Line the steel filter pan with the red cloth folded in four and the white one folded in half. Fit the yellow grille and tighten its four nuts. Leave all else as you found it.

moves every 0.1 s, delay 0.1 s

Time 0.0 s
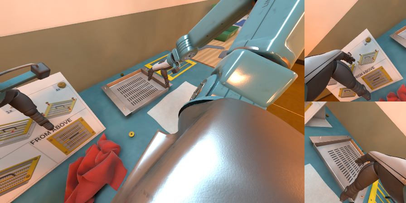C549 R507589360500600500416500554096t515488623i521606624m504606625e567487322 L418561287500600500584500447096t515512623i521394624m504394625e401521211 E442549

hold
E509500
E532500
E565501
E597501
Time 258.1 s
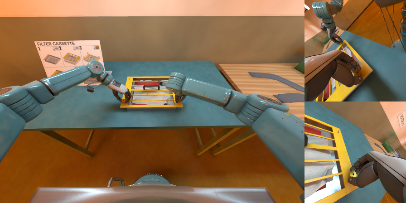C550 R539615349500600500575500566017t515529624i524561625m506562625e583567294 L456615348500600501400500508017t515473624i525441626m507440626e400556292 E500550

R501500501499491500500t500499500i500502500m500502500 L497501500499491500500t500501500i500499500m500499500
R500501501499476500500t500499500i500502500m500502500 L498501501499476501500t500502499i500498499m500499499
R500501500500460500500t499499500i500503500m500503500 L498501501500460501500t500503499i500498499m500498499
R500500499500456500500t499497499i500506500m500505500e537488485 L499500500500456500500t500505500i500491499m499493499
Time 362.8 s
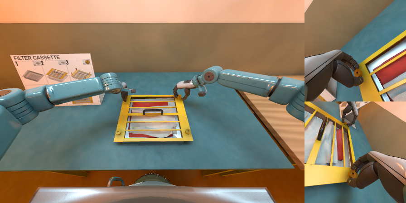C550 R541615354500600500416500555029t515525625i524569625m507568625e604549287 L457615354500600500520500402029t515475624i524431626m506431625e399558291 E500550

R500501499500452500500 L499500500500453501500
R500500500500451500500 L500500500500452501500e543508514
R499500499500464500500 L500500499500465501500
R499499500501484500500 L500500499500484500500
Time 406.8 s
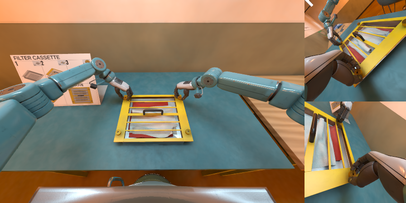C550 R541616354500600500432500573017t514530624i524562625m506562625e606551285 L457615353501600500400501510016t515470624i525438626m506440625e406556295 E500550

R500499500500520500500t505522493m500490496
R500499500500520500500
R500499501500520500500
R500499501500520500500t507522493
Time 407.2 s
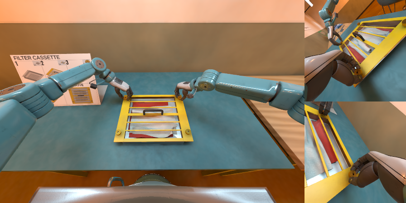C550 R541615354500600500455500589017t512530624i524562625m507562625e606551285 L457615353501600500400501510016t515470624i525438626m506440625e407556295 E500550

R500499500500520500500
R501500500501520500500
R501500501500521500500t509522492m499488495
R502500501500521500500
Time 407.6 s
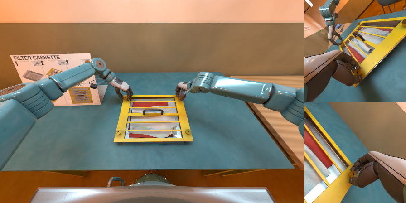C550 R541615354500600500482500598017t511530624i523561625m507563626e604553286 L457615353501600500400501510016t515470624i525438626m506440625e407556295 E500550

R502500501500518500500 Lt497481493i497512495
R502499500500511500500
hold
R503500500500501499500t509522493i499494498
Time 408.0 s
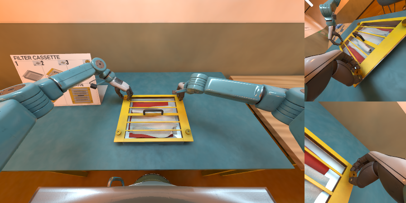C550 R541615354499600500505500600016t512530624i523560625m508564626e600555288 L457616353501600500400501510016t514470624i524438625m506440625e407556295 E500550

Re500496501
hold
hold
R503500500499499500500t506514496i499496499m498491497
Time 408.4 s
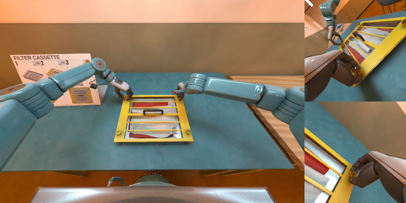C550 R541615354500600500505500600016t513530624i524560625m508564626e600554289 L457616353501600500400501510016t514470624i524438625m506440625e407556295 E500550

R503500500499497500500t501503499i500499499m500498499
R503500500500496500500t500499500i500501500m500501500
R502500500500493500500t500499500i500502500m501501500
R501500500499476499500t500499500i500502500m500502500
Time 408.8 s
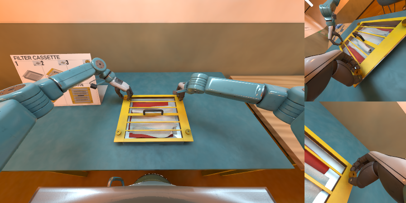C550 R541615354499600500501500600019t513528624i524561625m508564626e601554288 L457616353501600500400501510016t514470624i524438625m506440625e407556295 E500550

R501501499499459499500t500499500i500502500m500503500e515488492
R501501499500456500500t500496499i500505500m500505499e512483495
R501500500500461501500t501497500i500505501m499503500
R500499500500465501500i499505501 L500499499
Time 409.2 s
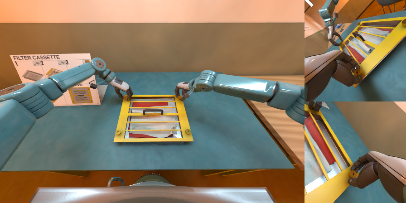C550 R541616353501600499455501590025t513526624i524565625m508568626e605550286 L457615353501600500400501510016t514470624i524439625m506440625e406556295 E500550

R500499500501477501500t502500500i500502500m499500500
R500498500501490501500i500501500
hold
hold
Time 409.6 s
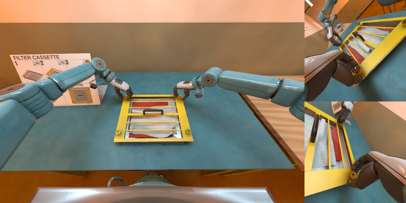C550 R541615354500600500428500569029t515525624i524569625m507569626e606548286 L457615353501600500400501510016t514470624i524439625m506440625e406556295 E500550

hold
Lt499480493i498512496
Rt500503501i500495500m500495500
Rt500504500i500494500
R500500500t500504500i500494500m500495500
Rt500505500i500494500m500495500
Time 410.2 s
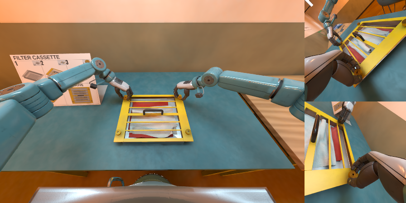C550 R541615354499600500428500569024t515527625i524565626m507566625e606549286 L457615353501600500400501510016t514470624i525439625m506440625e406556295 E500550

Rt500499500i500494500m500494500
Rt500503499i499498499m500498499
Rt501511497i499495498m500496497
Rt502520494i498493497m499493496
Rt502522493i498491497m499491496
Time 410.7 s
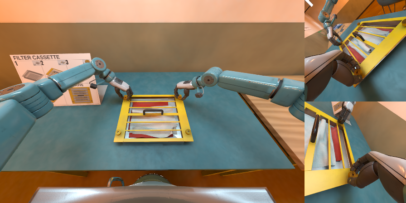C550 R541615354499600500428500569019t515528624i524561626m507563625e605549286 L457615353501600500400501510016t514470624i525439625m506440625e406556295 E500550

Ri498490496m499490496
R500499500500503500500i498489496
R500499500500510500500
R500499500500517500500
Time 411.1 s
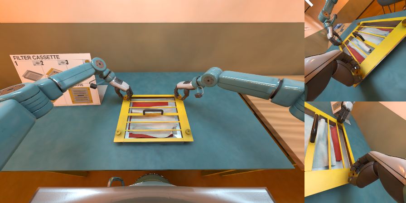C550 R541615354500600500430500572017t515530624i524561625m506562625e606549286 L457615353501600500400501510016t514470624i525439625m506440625e406556295 E500550

R500499500500520500500
R501499500500520500500
R501499501500520500500
R501499501500520500500t507520494
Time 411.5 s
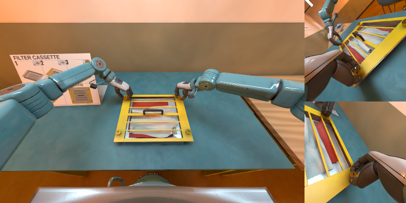C550 R541615353499600500452500588016t511530624i524560625m506562625e606548286 L457615353501600500400501510016t514470624i525439625m506440625e406556295 E500550

R502499501500520500500
R502499501500521499500t511520494i498491497e494501504
R501500500500521499500
R501500500500520500500
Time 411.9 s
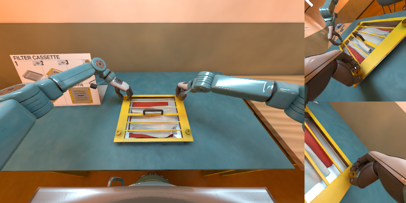C550 R541615354500600500480500598015t509531623i524560625m506561625e604550287 L457615353501600500400501510016t514470624i525439625m506440625e406556295 E500550

R500499499500520500500t512520494i498490497
R499499499500517500500
R499499500500510500500t514520494i497489496m500493497
hold
